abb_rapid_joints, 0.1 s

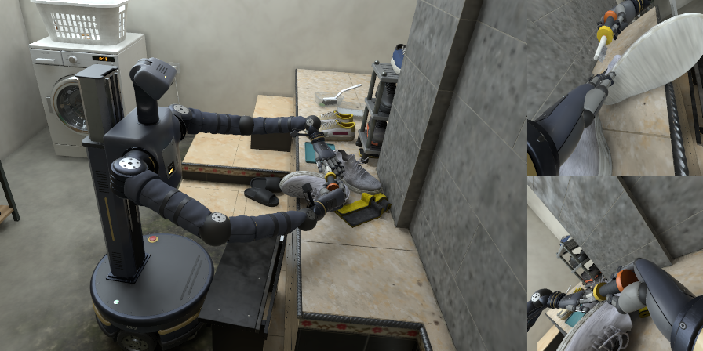R joints 80 25 -92 62 25 25 132, 706 33 806, -8 99 -12, 96 11 24, 11, tips 16 32 124, 25 64 126, 6 54 124, -10 43 56, -22 41 51. L joints 68 40 -49 64 95 -69 -44, 678 245 714, 10 -15 -98, -54 82 -19, 30, tips 56 -104 74, 27 -145 94, 5 -152 102, -18 -145 97, -40 -123 85. Torso joints 400. Base. Camera 588 -1182 1564, -9 85 -53, 99 14 6
T_ROB_R: MoveAbsJ [79.7,24.7,-92.1,62.1,25.4,24.5,132.4], vmax, fine, tool0;
T_ROB_R: g_MoveTo 11.3;
T_ROB_R: Set_thumb [16.0,32.5,123.8];
T_ROB_R: Set_index [25.0,63.7,126.0];
T_ROB_R: Set_middle [6.5,53.9,124.0];
T_ROB_R: Set_ring [-10.3,42.9,55.6];
T_ROB_R: Set_little [-21.9,41.4,50.6];
T_ROB_L: MoveAbsJ [68.0,40.1,-48.9,64.1,94.9,-69.4,-44.3], vmax, fine, tool0;
T_ROB_L: g_MoveTo 29.9;
T_ROB_L: Set_thumb [55.8,-103.9,74.3];
T_ROB_L: Set_index [26.7,-145.2,94.4];
T_ROB_L: Set_middle [4.5,-152.5,102.3];
T_ROB_L: Set_ring [-17.9,-145.0,97.2];
T_ROB_L: Set_little [-39.7,-122.6,85.1];
Set_torso [400.2];
Set_base [0.0,0.0,0.0];

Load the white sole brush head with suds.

T_ROB_R: MoveAbsJ [77.7,23.2,-91.4,60.2,25.4,24.7,131.1], vmax, fine, tool0;
T_ROB_R: g_MoveTo 0.0;
T_ROB_R: Set_thumb [23.4,64.5,108.8];
T_ROB_R: Set_index [19.1,33.3,111.3];
T_ROB_R: Set_middle [5.6,52.3,122.8];
T_ROB_R: Set_ring [-10.7,42.3,55.9];
T_ROB_R: Set_little [-21.5,41.4,50.7];
T_ROB_L: MoveAbsJ [68.3,39.8,-50.0,63.7,93.8,-70.3,-44.1], vmax, fine, tool0;
T_ROB_L: g_MoveTo 15.3;
T_ROB_L: Set_thumb [55.8,-104.3,74.5];
T_ROB_L: Set_index [27.7,-133.6,106.9];
T_ROB_L: Set_middle [4.5,-149.7,106.1];
T_ROB_L: Set_ring [-17.9,-145.3,97.1];
T_ROB_L: Set_little [-39.6,-122.3,85.4];
